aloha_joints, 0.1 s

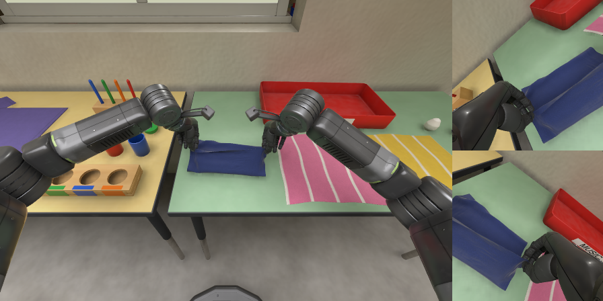R joints 68 33 -55 102 47 -92 56, 545 -131 73, -15 9 -98, 99 -2 -15, 0, tips 15 45 122, 21 56 125, 4 55 124, -13 52 122, -27 54 109. L joints 83 34 -74 96 59 -79 54, 563 109 70, -16 -5 -99, -98 11 16, 0, tips 15 -43 123, 21 -55 125, 4 -53 124, -12 -50 121, -28 -52 110. Torso joints 207. Base. Head 0 40. Camera 141 0 513, 68 0 -74, 0 -100 0
[1.449, 0.600, -1.297, 1.669, 1.022, -1.370, 0.948, 0.00, 0.015, -0.043, 0.123, 0.021, -0.055, 0.125, 0.004, -0.053, 0.124, -0.012, -0.050, 0.121, -0.028, -0.052, 0.110, 1.195, 0.584, -0.954, 1.783, 0.825, -1.606, 0.975, 0.00, 0.015, 0.045, 0.122, 0.021, 0.056, 0.125, 0.004, 0.055, 0.124, -0.013, 0.052, 0.122, -0.027, 0.054, 0.109, 0.207, 0.000, 0.000, 0.000, 0.001, 0.698]

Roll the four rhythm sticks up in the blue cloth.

[1.438, 0.590, -1.300, 1.640, 1.013, -1.351, 0.933, 0.00, 0.016, -0.050, 0.120, 0.020, -0.048, 0.123, 0.004, -0.052, 0.124, -0.012, -0.050, 0.121, -0.027, -0.053, 0.110, 1.192, 0.571, -0.959, 1.741, 0.815, -1.587, 0.963, 0.00, 0.016, 0.050, 0.120, 0.020, 0.051, 0.123, 0.004, 0.054, 0.124, -0.013, 0.053, 0.122, -0.027, 0.054, 0.109, 0.207, 0.000, 0.000, 0.000, 0.002, 0.698]
